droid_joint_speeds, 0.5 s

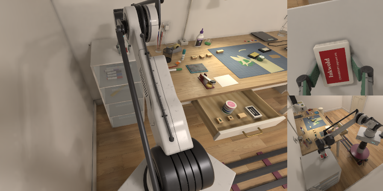R joints 32 59 106 0 90 3, 775 -472 245, 0 0 -100, 57 82 0, 63. Torso joints 253. Base. Camera 33 141 780, 45 -50 -74, -75 -66 0

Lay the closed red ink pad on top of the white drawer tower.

[0.00, 0.00, 0.00, 0.00, 0.00, 0.00, 0.32, 0.000, 0.000, 0.000, 0.000]
